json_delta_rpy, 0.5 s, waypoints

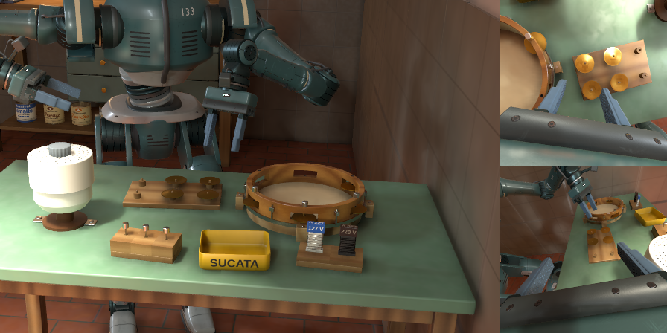R 367 -251 210, 20 91 -37, 98 -21 3, 110. L 489 68 124, 30 -26 -92, -68 -74 -1, 59. Base. Camera 1875 -269 612, -90 26 -35, 27 96 3

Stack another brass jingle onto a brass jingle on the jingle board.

{"right": {"position": {"x": 0.0, "y": 0.0, "z": 0.1}}, "left": {"position": {"x": -25.6, "y": -91.1, "z": -38.7}, "rotation": {"roll": -2.2, "pitch": -0.9, "yaw": 10.9}}, "base": {"forward": -0.1, "left": 0.1, "turn_left": 0.0}}
